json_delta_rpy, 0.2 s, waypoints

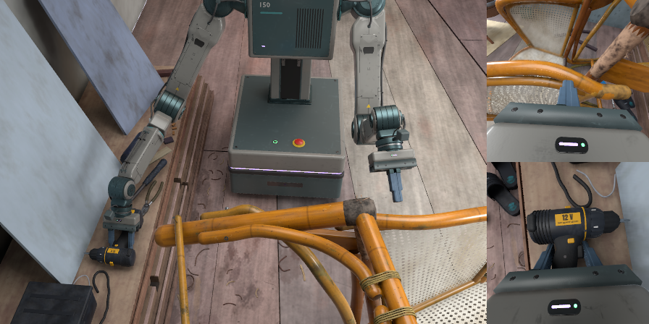R 684 -527 19, 52 -3 -85, -6 -100 0, 54. L 762 297 429, 80 16 -58, 20 -98 1, 0. Camera 1729 26 1475, -71 -9 -70, -10 99 -3

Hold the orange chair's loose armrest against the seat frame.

{"right": {"position": {"x": -2.1, "y": -0.6, "z": 5.7}, "rotation": {"roll": -0.4, "pitch": -2.3, "yaw": 0.5}, "grip": 0.40}, "left": {"position": {"x": 4.1, "y": 0.9, "z": -2.4}, "rotation": {"roll": 0.5, "pitch": 0.0, "yaw": 0.0}}}
